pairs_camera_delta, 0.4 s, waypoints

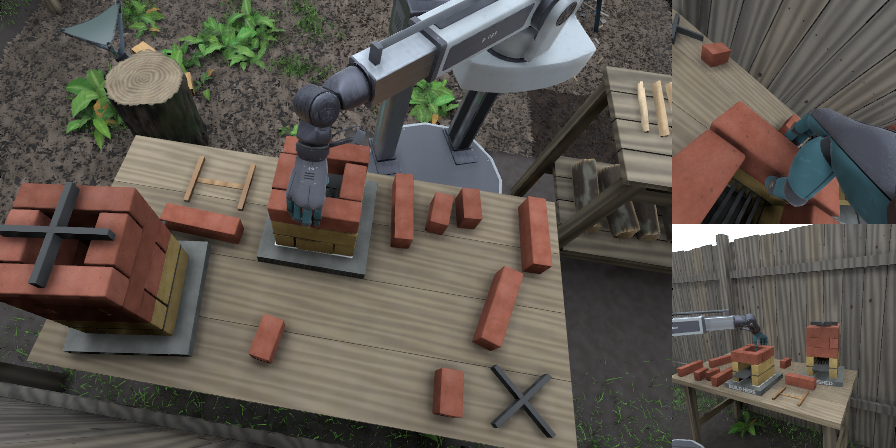R -44 -31 868, -3 41 91, -15 90 -41, 44, tips 14 16 122, 21 75 123, 4 76 123, -13 76 120, -28 76 107. Base. Camera 990, 4 -44 -90

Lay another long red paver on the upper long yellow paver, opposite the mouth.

position x=+1 y=+0 z=+0 rotation rx=+0.0 ry=+0.0 rz=+0.0 grip=+30 thumb thumb_x=-7 thumb_y=-13 thumb_z=-1 index index_x=-1 index_y=+16 index_z=-1 middle middle_x=+0 middle_y=+21 middle_z=+0 ring ring_x=+0 ring_y=+20 ring_z=-1 little little_x=+1 little_y=+16 little_z=-4 | base forward=+0 left=+0 turn_left=+0.0
